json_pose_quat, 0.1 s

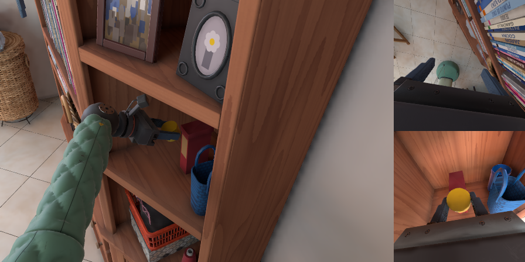R 568 -786 197, 62 -64 -44, -70 -71 5, 49. L 828 -82 341, 0 0 -100, 0 -100 0, 110. Camera -60 -995 754, 75 16 -64, 27 -96 7
{"right": {"position": [0.568, -0.786, 0.197], "rotation": [0.220, 0.790, -0.309, 0.481], "gripper": 0.049}, "left": {"position": [0.828, -0.082, 0.341], "rotation": [0.001, -1.000, 0.001, 0.001], "gripper": 0.110}}

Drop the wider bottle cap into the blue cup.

{"right": {"position": [0.572, -0.829, 0.221], "rotation": [0.257, 0.755, -0.329, 0.506], "gripper": 0.044}}
